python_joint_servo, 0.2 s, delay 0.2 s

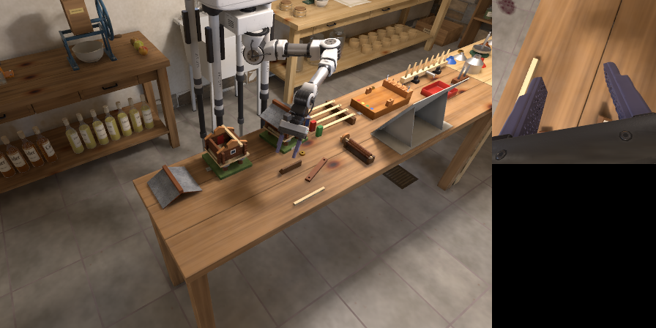R joints -44 99 96 110 88 41 -7, 777 -208 994, 32 -56 -76, -86 -51 0, 60. Torso joints 680. Base. Camera 1518 -877 1873, -61 39 -69, 54 84 0
arm.servo_j([-0.772, 1.734, 1.675, 1.913, 1.528, 0.720, -0.123])
arm.gripper.move(0.060)
torso.move(0.680)
base.move(0.000, 0.000, 0.000)

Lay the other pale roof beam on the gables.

arm.servo_j([-0.714, 1.554, 1.570, 1.548, 1.200, 0.964, 0.635])
